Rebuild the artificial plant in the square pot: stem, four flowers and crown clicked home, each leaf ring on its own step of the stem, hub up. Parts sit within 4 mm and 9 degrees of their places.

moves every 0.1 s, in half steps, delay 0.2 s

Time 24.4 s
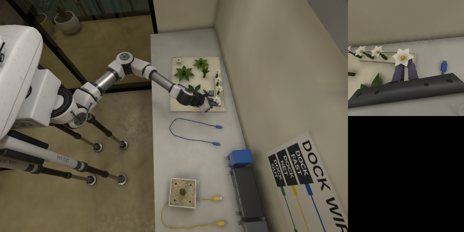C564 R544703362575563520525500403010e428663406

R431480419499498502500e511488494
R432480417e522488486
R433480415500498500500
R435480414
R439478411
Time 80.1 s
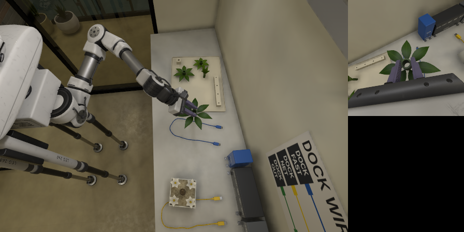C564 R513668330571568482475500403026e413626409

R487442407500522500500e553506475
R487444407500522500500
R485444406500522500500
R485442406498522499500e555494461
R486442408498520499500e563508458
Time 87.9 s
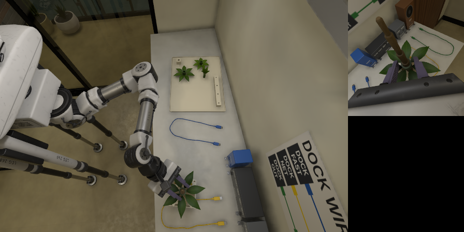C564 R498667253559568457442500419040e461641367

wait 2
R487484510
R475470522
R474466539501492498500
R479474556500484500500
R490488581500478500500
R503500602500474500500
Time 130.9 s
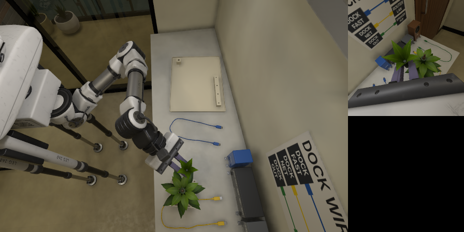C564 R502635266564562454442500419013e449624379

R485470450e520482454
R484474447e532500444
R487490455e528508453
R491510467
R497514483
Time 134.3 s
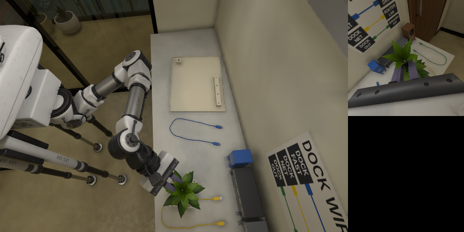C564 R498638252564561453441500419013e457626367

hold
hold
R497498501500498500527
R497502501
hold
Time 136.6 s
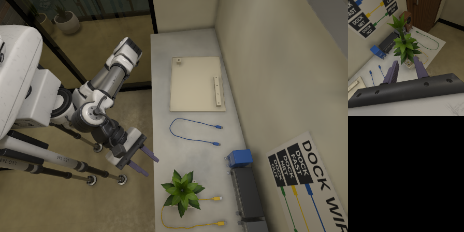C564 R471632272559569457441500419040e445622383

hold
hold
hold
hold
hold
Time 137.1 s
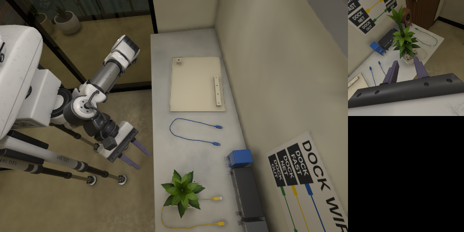C564 R468632275559569458441500419040e444622384

hold
hold
hold
hold
hold
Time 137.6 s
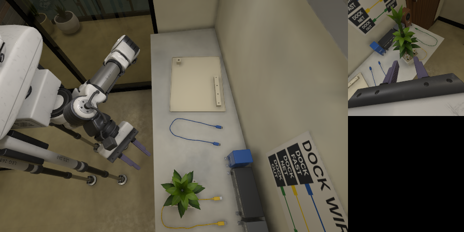C564 R468632275559569458441500419040e444622384

done
